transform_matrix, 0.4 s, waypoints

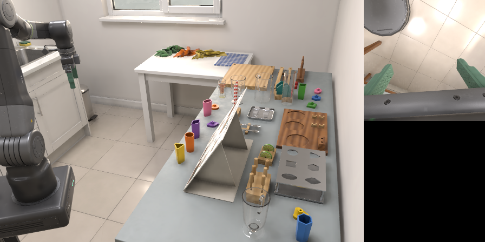R 201 426 1165, 0 0 -100, 0 100 0, 110. Base. Camera 453 -962 1685, 14 86 -50, 98 -19 -6
matrix: -1.000 0.000 0.002 0.201 0.000 1.000 -0.002 0.426 -0.002 -0.002 -1.000 1.165; gripper: 0.110
base: 0.000 0.000 0.000

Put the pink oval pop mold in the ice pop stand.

matrix: -1.000 0.000 0.000 0.202 0.000 1.000 -0.001 0.426 0.000 -0.001 -1.000 1.165
base: 0.088 0.062 -0.170
